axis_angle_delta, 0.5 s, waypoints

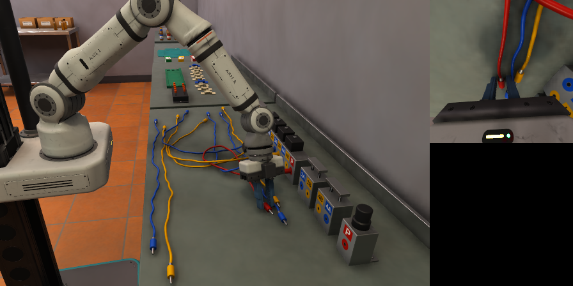R 591 -300 866, 5 -34 -94, 98 19 -1, 21. Base. Camera 303 -938 1377, 20 88 -44, 98 -22 1

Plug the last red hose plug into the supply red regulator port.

position: 0.1 -0.7 0.0
base: 0.0 0.0 0.0
